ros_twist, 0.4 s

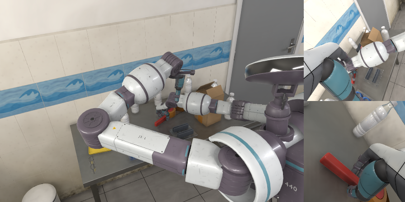R 935 -110 840, 7 -24 -97, 95 30 -1, 32, tips 22 32 153, 29 84 154, 6 83 154. L 597 0 1269, 1 0 -100, -71 71 0, 85, tips 21 14 152, 21 -129 153, 9 -55 93. Base. Camera -288 642 1942, 74 -39 -55, -50 -86 -5

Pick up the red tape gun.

right_twist: {linear: {x: 0.000, y: 0.000, z: -0.004}, angular: {x: 0.00, y: 0.00, z: 0.00}}
right_gripper: {position: 0.019}
right_thumb: {thumb_x: 0.000, thumb_y: 0.013, thumb_z: 0.000}
right_index: {index_x: 0.000, index_y: -0.013, index_z: 0.000}
right_middle: {middle_x: -0.001, middle_y: -0.016, middle_z: 0.000}
left_twist: {linear: {x: 0.000, y: 0.000, z: 0.000}, angular: {x: 0.00, y: 0.00, z: 0.00}}
left_gripper: {position: 0.085}
left_thumb: {thumb_x: 0.000, thumb_y: 0.000, thumb_z: 0.000}
left_index: {index_x: 0.000, index_y: 0.000, index_z: 0.000}
left_middle: {middle_x: 0.000, middle_y: 0.000, middle_z: 0.000}
cmd_vel: {linear: {x: 0.000, y: 0.000}, angular: {z: 0.000}}
